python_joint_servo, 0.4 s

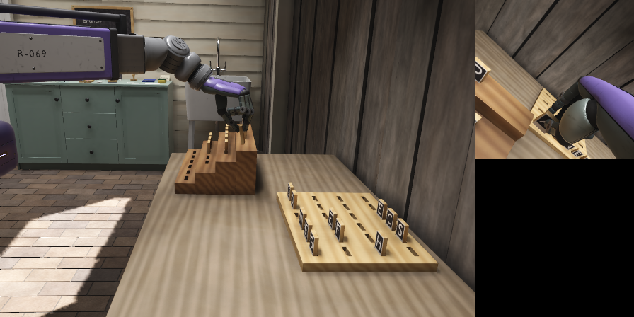R joints -46 89 48 -46 -58 57, 575 388 185, 27 -8 -96, 96 4 27, 4, tips 16 39 122, 22 59 122, 3 56 124, -9 31 78, -18 32 70. Torso joints 658. Base. Camera 526 -543 382, 5 96 -29, 100 -4 3
arm.servo_j([-0.811, 1.554, 0.048, -0.795, -1.011, 1.001])
arm.gripper.move(0.004)
arm.move_thumb(0.016, 0.039, 0.122)
arm.move_index(0.022, 0.059, 0.122)
arm.move_middle(0.003, 0.056, 0.124)
arm.move_ring(-0.009, 0.031, 0.078)
arm.move_little(-0.018, 0.032, 0.070)
torso.move(0.658)
base.move(0.000, 0.000, 0.000)

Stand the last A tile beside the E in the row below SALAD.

arm.servo_j([-0.996, 1.546, 0.081, -0.906, -1.135, 1.147])
arm.gripper.move(0.000)
arm.move_thumb(0.015, 0.048, 0.118)
arm.move_index(0.021, 0.056, 0.121)
arm.move_middle(0.004, 0.051, 0.122)
arm.move_ring(-0.009, 0.031, 0.077)
arm.move_little(-0.018, 0.033, 0.071)
